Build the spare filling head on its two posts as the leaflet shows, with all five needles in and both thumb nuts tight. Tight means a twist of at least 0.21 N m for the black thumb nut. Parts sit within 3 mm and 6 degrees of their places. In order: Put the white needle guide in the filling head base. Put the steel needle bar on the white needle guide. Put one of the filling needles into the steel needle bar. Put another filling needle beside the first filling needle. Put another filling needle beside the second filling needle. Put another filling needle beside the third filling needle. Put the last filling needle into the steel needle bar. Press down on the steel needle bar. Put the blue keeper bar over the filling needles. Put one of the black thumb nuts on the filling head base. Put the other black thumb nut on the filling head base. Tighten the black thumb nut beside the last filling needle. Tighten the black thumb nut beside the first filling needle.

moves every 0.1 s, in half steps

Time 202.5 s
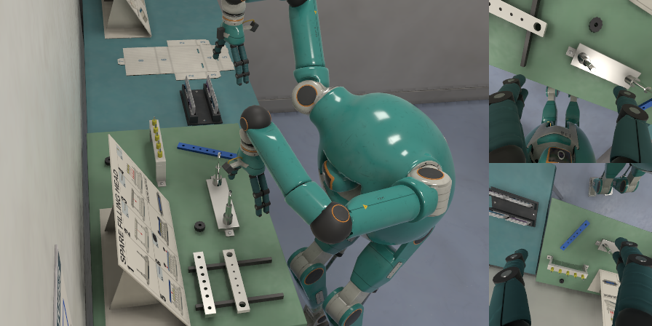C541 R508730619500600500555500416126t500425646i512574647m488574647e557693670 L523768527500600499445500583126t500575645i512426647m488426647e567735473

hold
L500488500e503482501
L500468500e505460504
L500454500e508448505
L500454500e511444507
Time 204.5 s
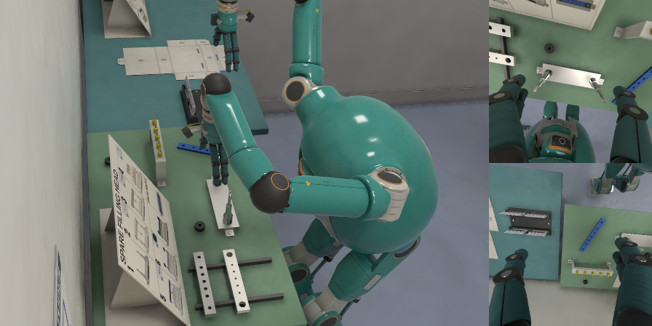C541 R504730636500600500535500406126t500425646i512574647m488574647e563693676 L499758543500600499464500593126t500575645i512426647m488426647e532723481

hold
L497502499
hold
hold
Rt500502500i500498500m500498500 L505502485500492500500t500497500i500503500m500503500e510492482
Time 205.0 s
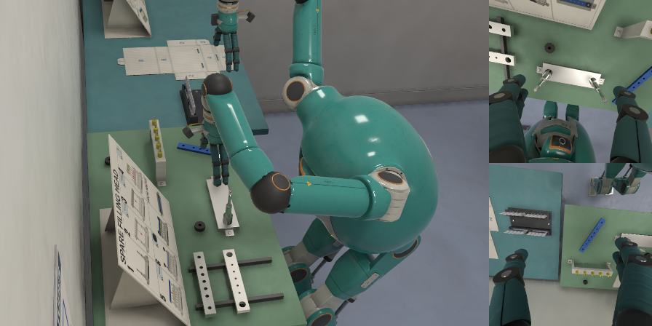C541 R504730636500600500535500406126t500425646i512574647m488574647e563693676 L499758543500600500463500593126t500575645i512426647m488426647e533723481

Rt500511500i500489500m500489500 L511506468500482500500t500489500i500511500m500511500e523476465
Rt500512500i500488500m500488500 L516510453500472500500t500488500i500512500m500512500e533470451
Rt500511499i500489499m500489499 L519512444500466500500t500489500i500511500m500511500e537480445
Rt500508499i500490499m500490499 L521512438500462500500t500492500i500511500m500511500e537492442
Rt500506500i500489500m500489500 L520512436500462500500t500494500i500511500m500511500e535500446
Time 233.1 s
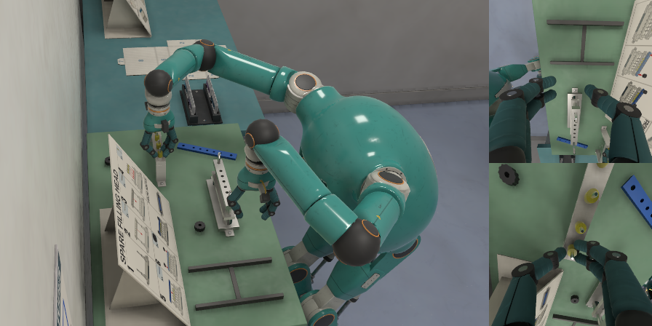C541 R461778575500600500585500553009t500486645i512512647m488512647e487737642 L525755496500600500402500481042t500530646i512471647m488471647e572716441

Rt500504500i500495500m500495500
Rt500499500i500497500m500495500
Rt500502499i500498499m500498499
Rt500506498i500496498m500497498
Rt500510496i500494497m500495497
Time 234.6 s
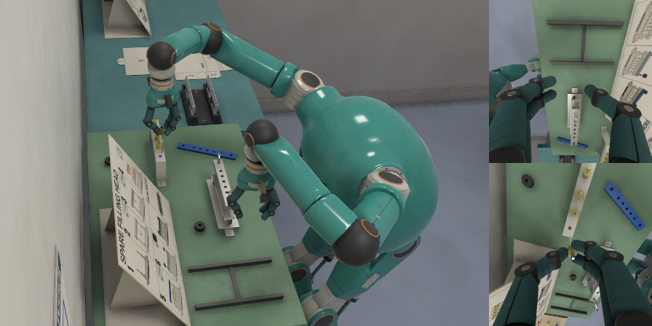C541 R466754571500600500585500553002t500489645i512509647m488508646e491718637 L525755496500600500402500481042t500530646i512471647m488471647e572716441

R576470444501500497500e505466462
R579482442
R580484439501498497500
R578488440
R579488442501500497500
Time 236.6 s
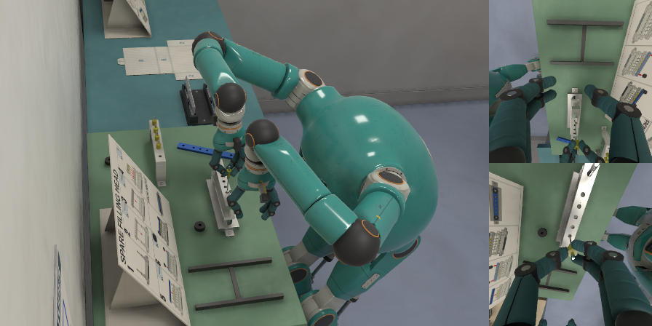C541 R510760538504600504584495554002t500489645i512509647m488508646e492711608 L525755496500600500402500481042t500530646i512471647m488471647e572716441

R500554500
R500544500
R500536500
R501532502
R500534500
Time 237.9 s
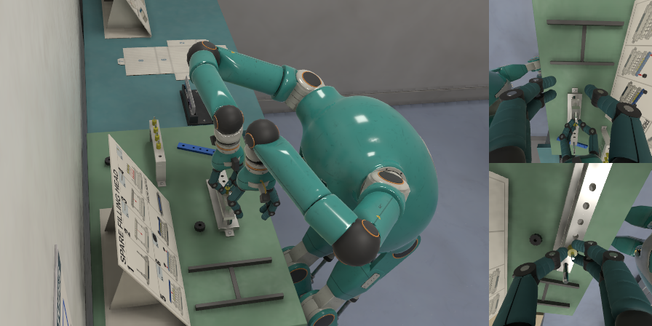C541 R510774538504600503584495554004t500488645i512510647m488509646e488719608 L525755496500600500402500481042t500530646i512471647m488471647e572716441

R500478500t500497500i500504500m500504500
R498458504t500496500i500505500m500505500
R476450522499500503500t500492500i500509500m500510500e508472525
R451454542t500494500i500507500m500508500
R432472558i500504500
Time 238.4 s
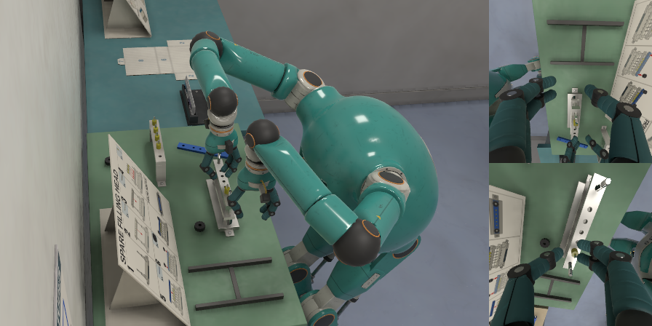C541 R503764544503600503584496554021t500480645i512519647m488518646e490714614 L525755496500600500402500481042t500530646i512471647m488471647e572716441

R422490569498500501500m500502500
R419500571
R419502571499500503500
R417504572
R417506572499500503500
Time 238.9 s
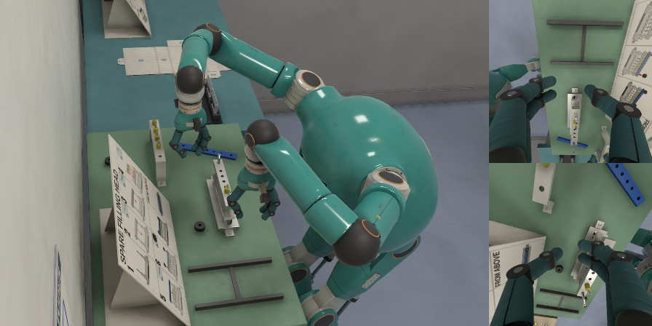C541 R482764563502600502584497554022t500480645i512519647m488519646e490719634 L525755496500600500402500481042t500530646i512471647m488471647e572716441

R420506572e512508558
R420508572499500503500
R421514570
R425526565499502503500
R447536547
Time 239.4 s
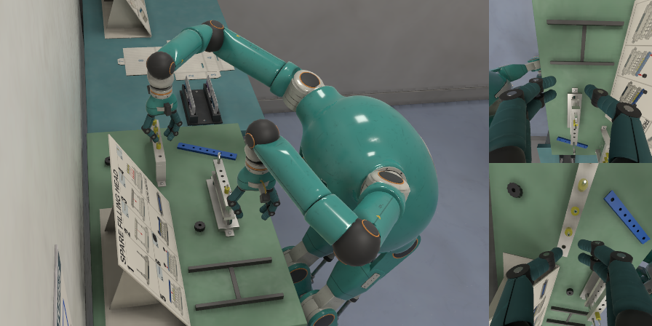C541 R461768582501600500585499553022t500480645i512519647m488519646e493723647 L525755496500600500402500481042t500530646i512471647m488471647e572715441

R472544527499500503500
R489546509
R498540501
R502522499
hold
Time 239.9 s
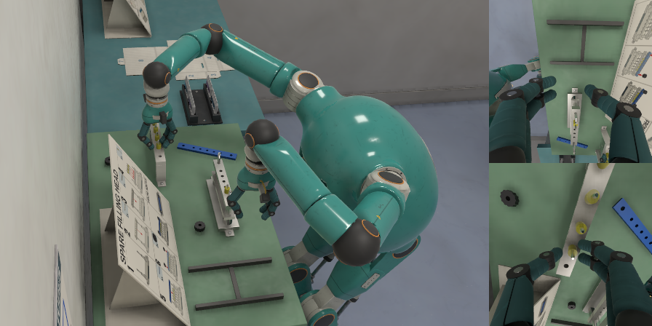C541 R459777584500600500585500553022t500480645i512519647m488519646e493727650 L525755496500600500402500481042t500530646i512471647m488471647e572716441

R500500500
hold
Rt500503500i500496500m500496500
Ri500495500
Rt500504501i500495500m500496500
Rt500504501i500495500m500495500
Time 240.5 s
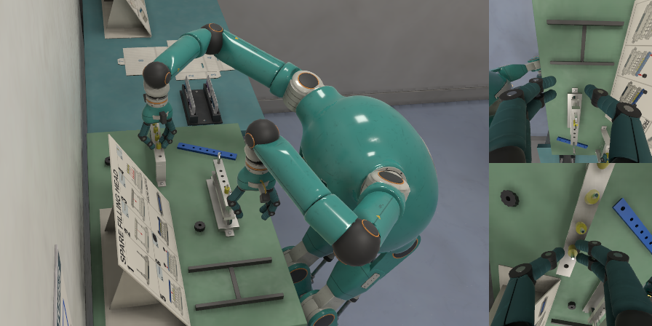C541 R459777584500600500585500553015t500483645i512515647m488515646e493727650 L525755496500600500402500481042t500530646i512471647m488471647e572715441

Rt500504500i500495500
Rt500505500i500495500m500495500
Rt500505500i500495500m500495500
Rt500505500i500495500m500495500
Rt500501499i500499499m500499499
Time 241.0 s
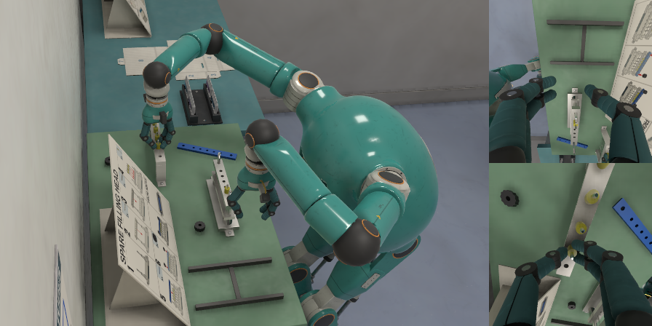C541 R459777584500600500585500553005t500488646i512510647m488510647e493727650 L525755496500600500402500481042t500530646i512471647m488471647e572715441

Rt500504498i500496498m500497498
Rt500507496i500494497m500495497
Rt500509496m500494498
R500498500i500494497
R500486500i500493497
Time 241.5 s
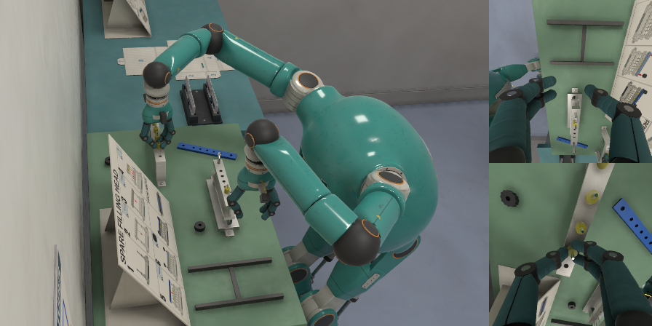C541 R459777584500600500585500553002t500489645i512509646m488509646e493727650 L525755496500600500402500481042t500530646i512471647m488471647e572715441

R500470500
R500448500
R499428498
R502418496
R511418491e505464481
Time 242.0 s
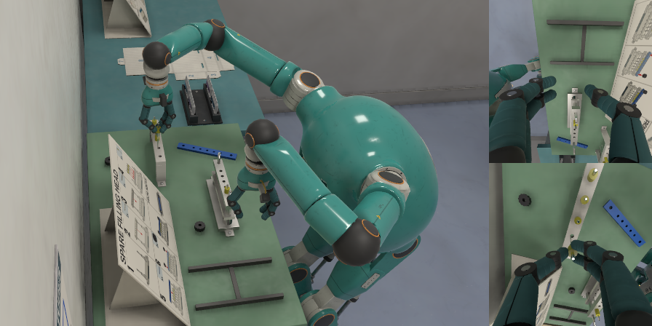C541 R459760583500600500585500553002t500489645i512509646m488509646e493722648 L525755496500600500402500481042t500530646i512471647m488471647e572715441

R534432472502500499500
R560452452
R574468441502500496500
R578478436
R580484435
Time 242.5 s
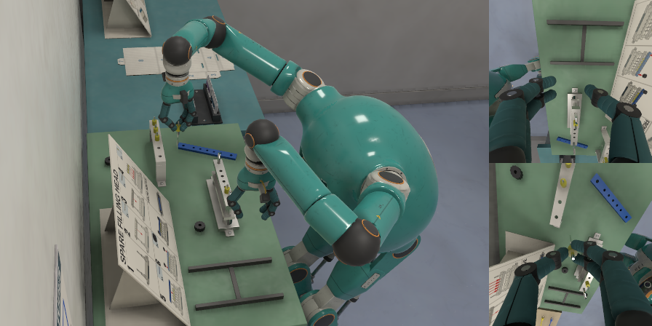C541 R476750570501600501584498553002t500489645i512509646m488509646e493715639 L525755496500600500402500481042t500530646i512471647m488471647e572715441

R581486436501500497500e500476453
R581486436e501474448
R580488435501500497500e502476442
R580492435501500497500
R579496438
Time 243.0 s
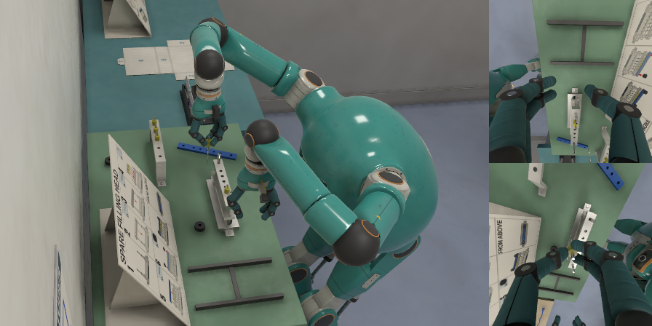C541 R498747552503600503584496553002t500489645i512509646m488509646e493709624 L525755496500600500402500481042t500530646i512471647m488471647e572716441

R574506441501500497500
R563518450
R538526470501500497500
R514526489
R502518499
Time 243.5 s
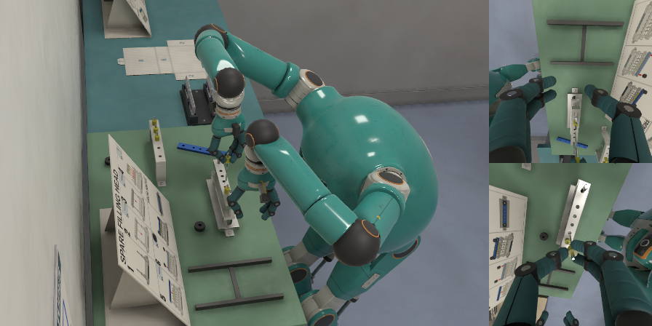C541 R509752543504600504584495553002t500489645i512509646m488509646e493708613 L525755496500600500402500481042t500530646i512471647m488471647e572716441

hold
hold
hold
R500516500499500503500
R503532501
R503548501501500502500
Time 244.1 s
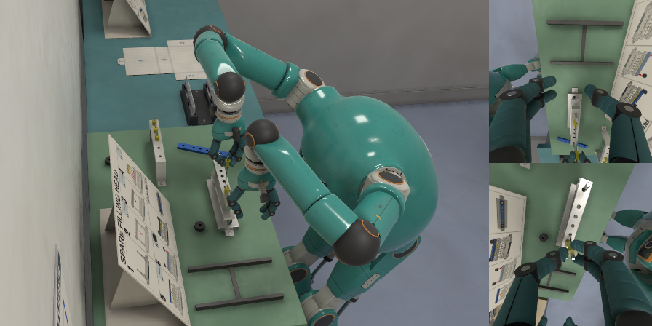C541 R509755543503600503584496553002t500489645i512509646m488509646e492709613 L525755496500600500402500481042t500530646i512471647m488471647e572716441

R500556500e491518501
R500554500e492516502
R501544502
R500536500
R500534500
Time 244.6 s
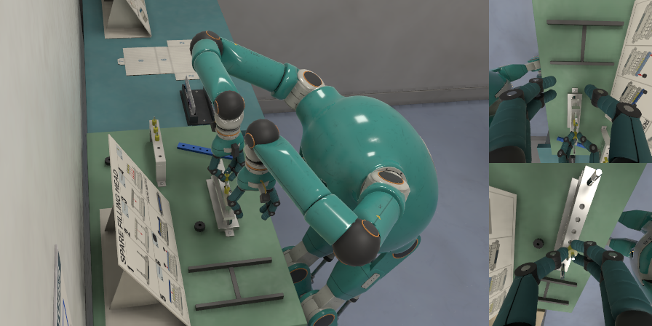C541 R509768543503600504585496553002t500489645i512509646m488509646e490714613 L525755496500600500402500481042t500530646i512471647m488471647e572716441

R500534500
R500534500
R500520500
hold
hold
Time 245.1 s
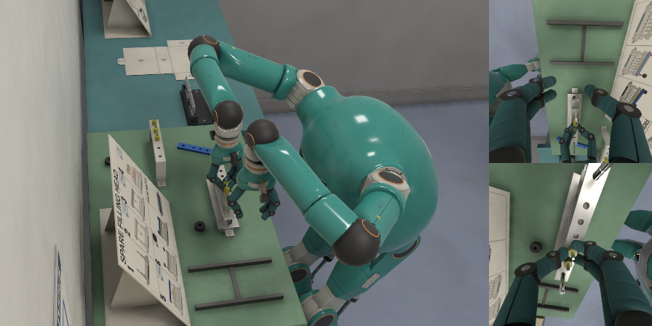C541 R509774543502600503585496553002t500489645i512509646m488509646e489717613 L525755496500600500402500481042t500530646i512471647m488471647e572716441

R501502502500498500500t500505498i500495498m500496498
Rt500502499i500498499m500499499
Rt500499500i500501500m500501500
R500498500t500498500i500502500m500503500
R500480500t500497500i500504500m500504500
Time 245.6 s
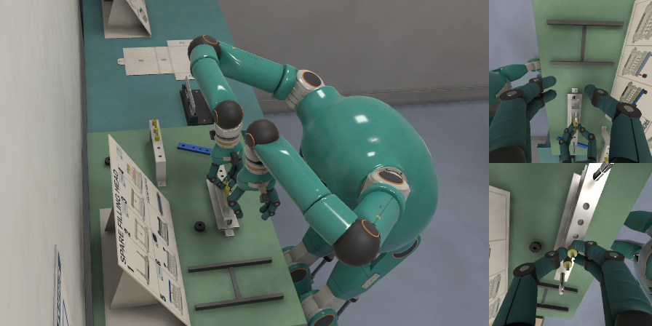C541 R509774543503600504584496554006t500487645i512510646m488511646e489717613 L525755496500600500402500481042t500530646i512471647m488471647e572716441

R497460502t500496500i500505500m500505500
R482450516498502501500t500493500i500509500m500509500
R463454535t500495500m500507500
R444470553498500501500m500504501
R431486563
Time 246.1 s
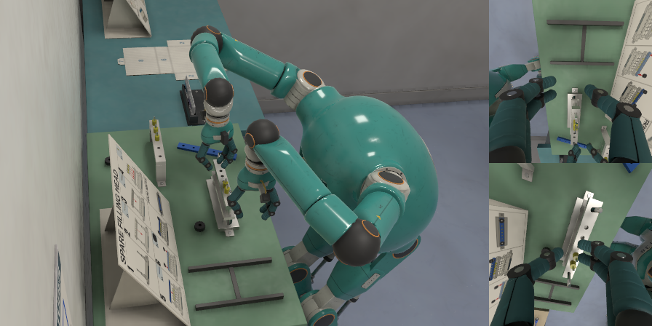C541 R500764552502600502584497554021t500481645i512519646m488519646e490714622 L525755496500600500402500481042t500530646i512471647m488471647e572716441

R427496568t500499501
R425500569499500503500e508510570
R427504568e511510568
R427504568e512512561
R425504569
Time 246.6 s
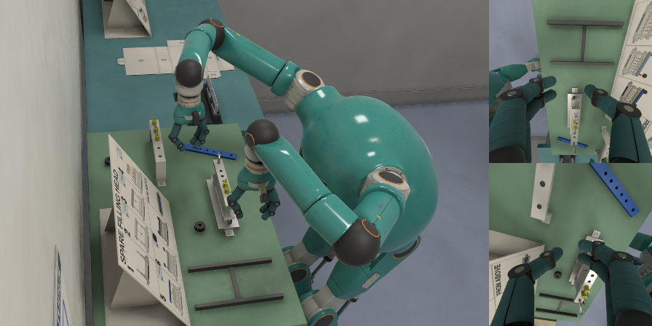C541 R480764571501600501584498554022t500480646i512519646m488519647e492718641 L525755496500600500402500481042t500530646i512471647m488471647e572716441

R425504569
R427508568499500503500
R429510567
R430516566
R436526560498500501500
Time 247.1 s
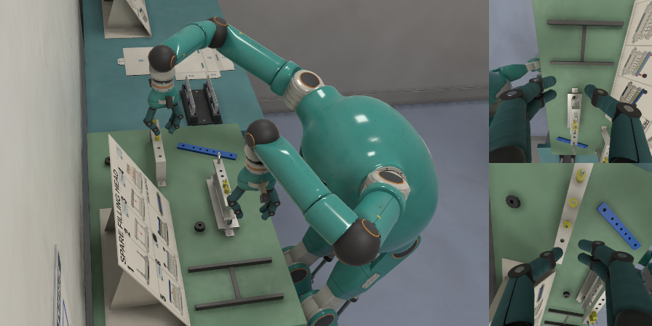C541 R461767589501600500584499554022t500480646i512519646m488519647e495722652 L525755496500600500402500481042t500530646i512471647m488471647e572715441

R457538541
R479544520
R494542506
R500534500501500502500
R500520500e500500500
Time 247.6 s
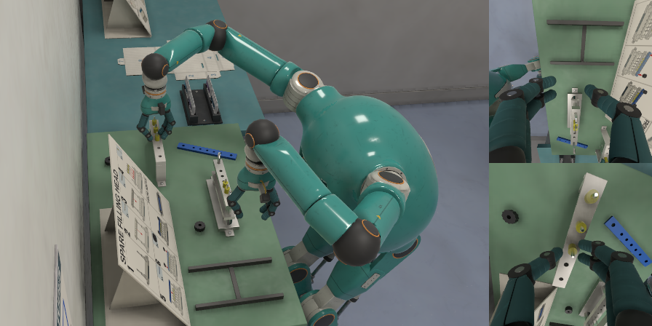C541 R457777593500600500584500554022t500480646i512519646m488519647e496727656 L525755496500600500402500481042t500530646i512471647m488471647e572715441

Re503492501
hold
hold
Rt500505500i500496501m500495500
Rt500506500
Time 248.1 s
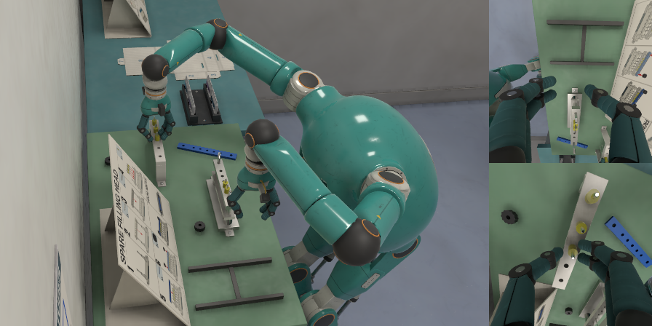C541 R457777593500600500584500554018t500482646i512518647m488517647e496726656 L525755496500600500402500481042t500530646i512471647m488471647e572715441

Rt500506500i500495500m500494500
Rt500506500i500494500m500494500
Rt500506500i500494500m500494500
Rt500506500i500494500m500494500
Rt500501500i500497500m500494500
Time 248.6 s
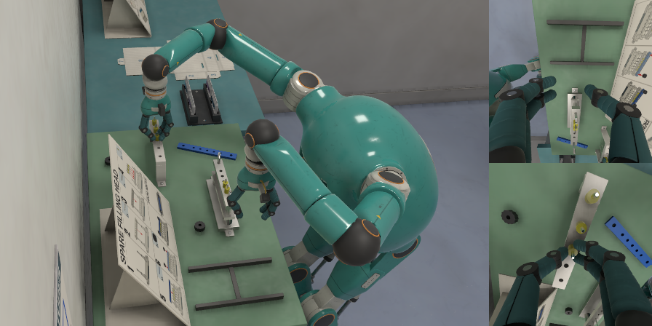C541 R457777593500600500584500554005t500489647i512512648m488510647e496726656 L525755496500600500402500481042t500530646i512471647m488471647e572715441

Rt500503499i500497499m500498499
Rt500506497i500495498m500496498
R500502500t500510496i500493497m500495497
R500498500t500511495i500492497m500493497
R500486500
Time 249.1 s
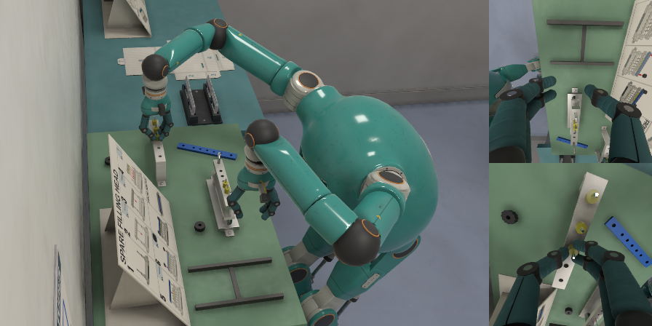C541 R457777593500600500584500554002t500490646i512511647m488508647e496726656 L525755496500600500402500481042t500530646i512471647m488471647e572715441

R500468500i500492497
R500446500
R501426497
R504416495
R513416487
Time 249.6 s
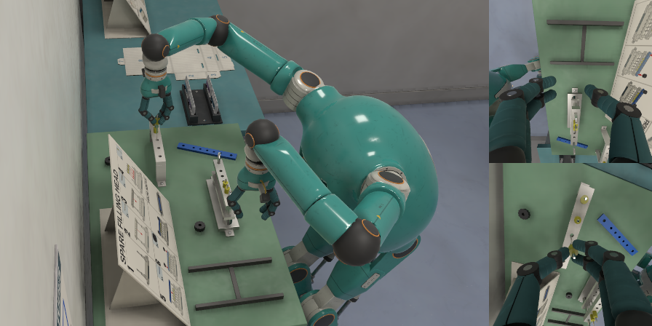C541 R458759592500600500584500554002t500491645i512511647m488508647e496721654 L525755496500600500402500481042t500530646i512471647m488471647e572715441

R538434467502500499500
R563454445
R574470433501500497500
R578480431501500497500e495476461
R580486432e495474458
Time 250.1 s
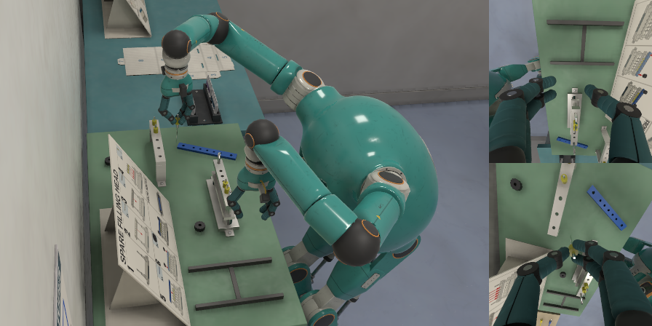C541 R475750577501600501584499554002t500491645i512511647m488508647e495715645 L525755496500600500402500481042t500530646i512471647m488471647e572716441

R580488432501500497500e494476452
R579488430501500497500
R579490430
R582490431501500497500
R579494433
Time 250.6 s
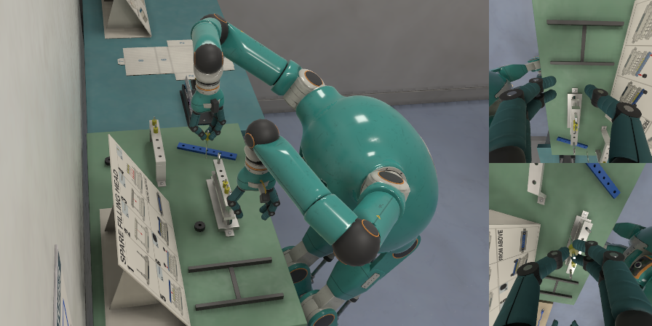C541 R497747558502600503584497554002t500491645i512511647m488508647e493709630 L525755496500600500402500481042t500530646i512471647m488471647e572715441

R573506436501500497500
R564518444501500497500e503486444
R538526467
R516528488
R502520499
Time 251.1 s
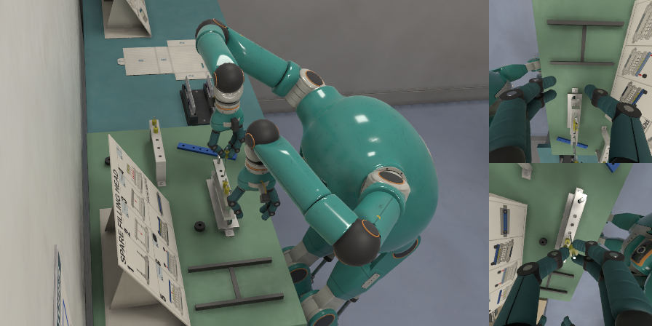C541 R508752549503600503584496553002t500491645i512511647m488508647e493707619 L525755496500600500402500481042t500530646i512471647m488471647e572715441

hold
hold
hold
R502514499502500499500
R501532497503500501500
R501550497
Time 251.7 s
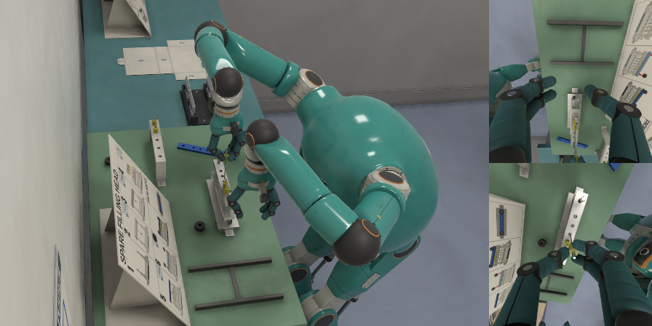C541 R508755548503600504584495553002t500491645i512511647m488508647e492709618 L525755496500600500402500481042t500530646i512471647m488471647e572715441

R500556500
R498552501
R498542501 L500500500
R500536500
R500532500t500508497i500491496m500493497
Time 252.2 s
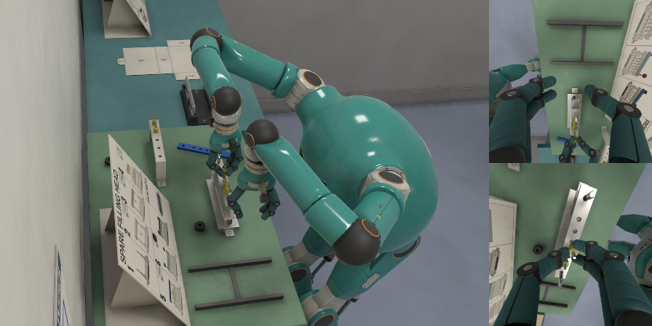C541 R508768548503600504584495553002t500491645i512511647m488508647e490714618 L525755496500600500402500481042t500530646i512471647m488471647e572715441

R503532501
R501532502
R500522500
hold
hold
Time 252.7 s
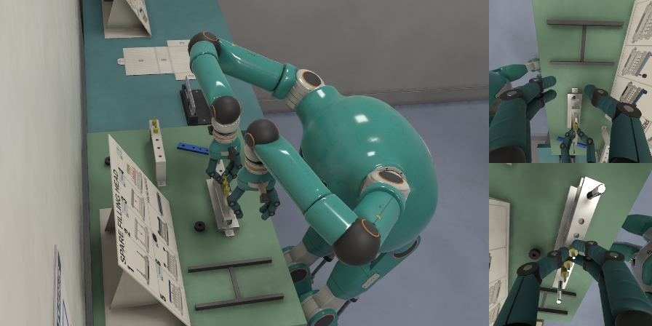C541 R508774548503600504584495553002t500490646i512510647m488508646e488717618 L525755496500600500402500481042t500530646i512471647m488471647e572715441

Rt500507497i500494498m500495498
Rt500502499i500498499m500498499
R500500500t500499500i500501500m500501500
R500496500t500498500i500502500m500502500
R500478500t500497500i500503500m500504500
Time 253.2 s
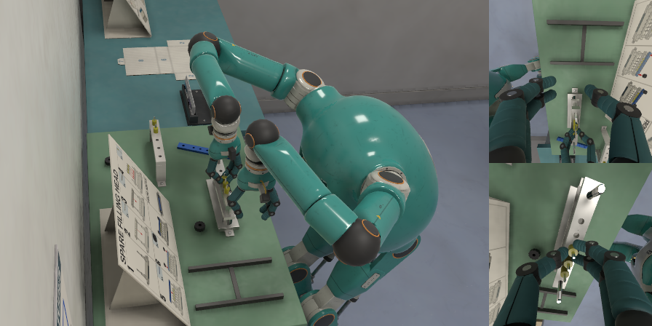C541 R508774548503600504584495553005t500489646i512512647m488509647e488717618 L525755496500600500402500481042t500530646i512471647m488471647e572715441

R498460504t500496500i500504500m500505500
R479450520t500491500i500509500m500510500e511476526
R459454540t500493500i500507500m500508500
R442470559498500501500i500503500
R432486570m500502500
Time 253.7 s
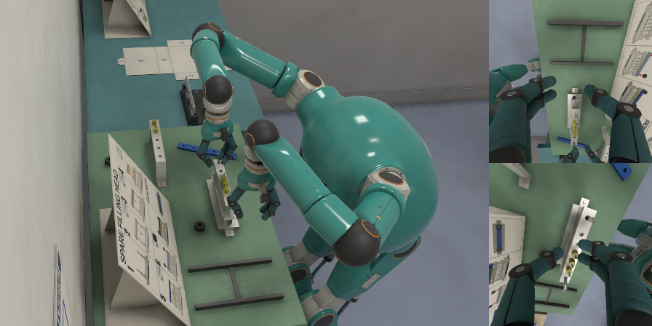C541 R500763556503600504584496553022t500480646i512520647m488519647e491714628 L525755496500600500402500481042t500530646i512471647m488471647e572716441

R427498573499500503500
R426502574
R426504574
R427506573498500501500e517512562
R426506574e519510558
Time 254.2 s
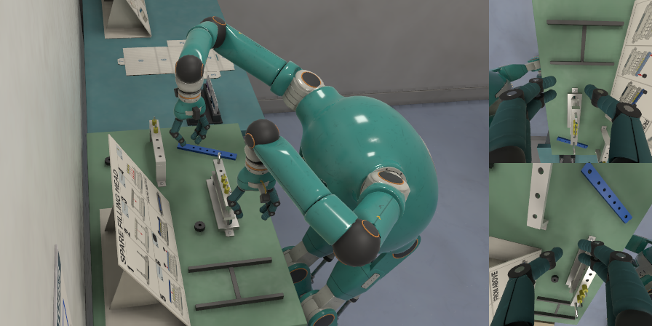C541 R481764576502600502584497553022t500480646i512519647m488519647e494718647 L525755496500600500402500481042t500530646i512471647m488471647e572716441

R427504573499500503500
R428508574
R427508573499500503500
R429516572
R436526565499500503500
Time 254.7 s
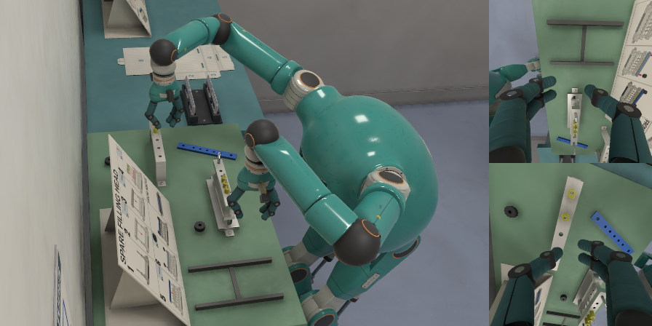C541 R461766596501600501584499554022t500480646i512519647m488519647e498722658 L525755496500600500402500481042t500530646i512471647m488471647e572715441

R454538544
R477544524
R493542507498500501500
R498536501
R500522500
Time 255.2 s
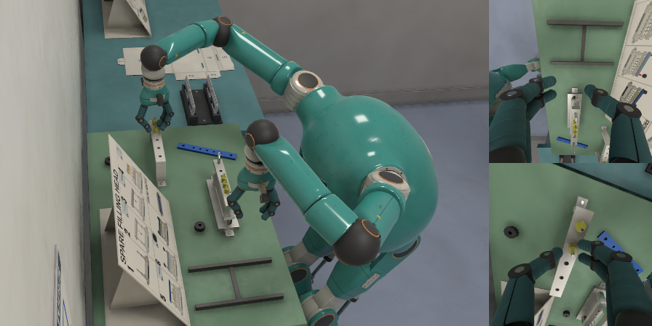C541 R455777602500600500584500554022t500480646i512519647m488519647e499726662 L525755496500600500402500481042t500530646i512471647m488471647e572715441

hold
hold
hold
Rt500506500i500494500m500495500
hold
Rt500506500i500494500m500495500
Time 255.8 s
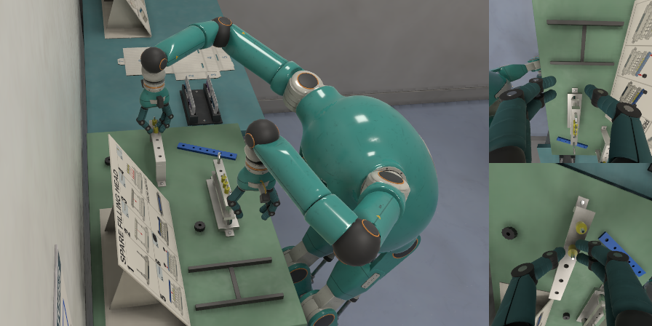C541 R455778602500600500585500553013t500484646i512514647m488515647e499727662 L525755496500600500402500481042t500530646i512471647m488471647e572715441

Rt500506500i500494500m500495500
Rt500506500i500494500m500495500
Rt500506500i500494500m500495500
Rt500501499i500498499m500498500
Rt500504498i500497498m500498499
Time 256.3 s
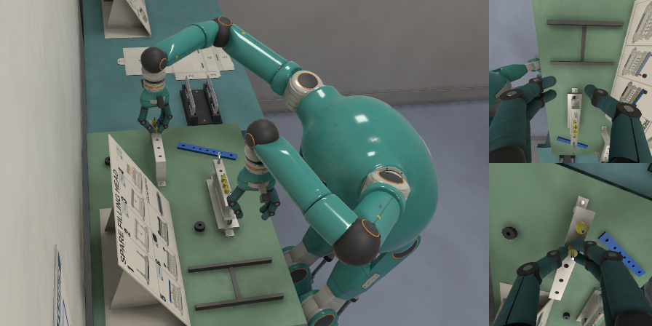C541 R455777602500600500585500553005t500488646i512510647m488512647e499727662 L525755496500600500402500481042t500530646i512471647m488471647e572715441

Rt500508496i500494497m500495498
Rt500511495i500493497m500494497
R500492500t500509496m500494497
R500478500i500492497m500494497e502486496
R500454500
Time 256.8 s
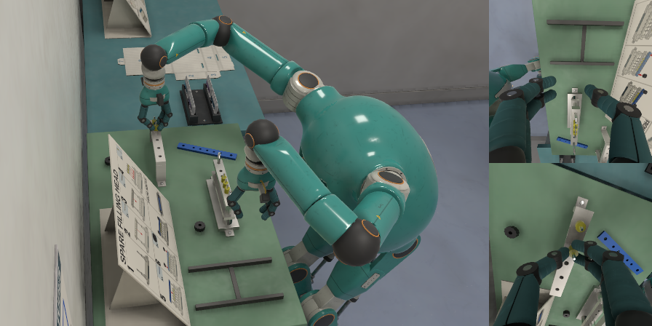C541 R455774602500600500584500553002t500491645i512510647m488510646e500726662 L525755496500600500402500481042t500530646i512471647m488471647e572716441

R500430500
R504418495
R510414489502500499500
R528424473
R553446449502500499500
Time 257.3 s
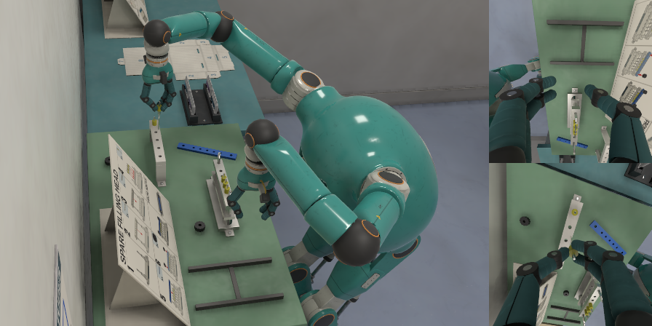C541 R459754598500600500585500553002t500491645i512509647m488510646e499720657 L525755496500600500402500481042t500530646i512471647m488471647e572716441

R571466433502500499500
R579478426e492478467
R581484425501500497500e492472460
R581488425502500496500
R582488427
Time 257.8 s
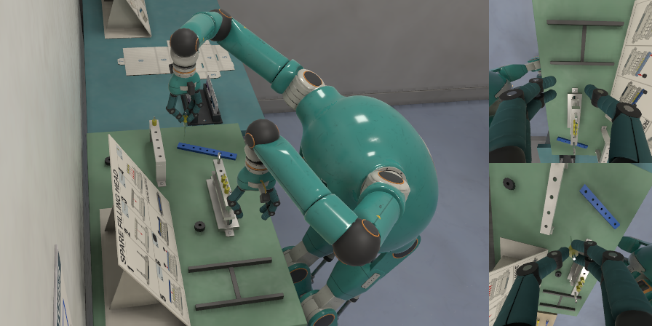C541 R480749578501600502584498553002t500491645i512509647m488510646e497713648 L525755496500600500402500481042t500530646i512471647m488471647e572715441

R580488428501500497500
R579490426
R579492426501500497500
R578500429e497476434
R572510434501500497500e500480434
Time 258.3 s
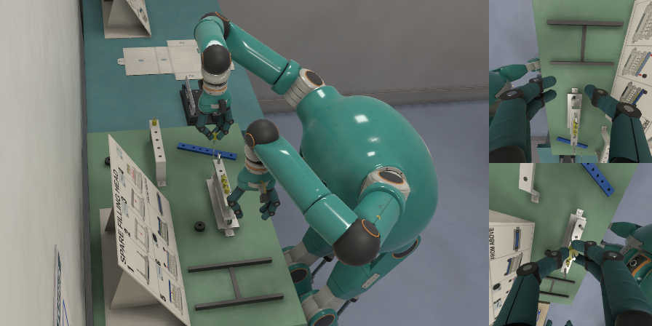C541 R502747559502600504584496553002t500491645i512509647m488510646e494707631 L525755496500600500402500481042t500530646i512471647m488471647e572715441

R554522450e499492452
R527530474e495504477
R507524493
R500512500
hold
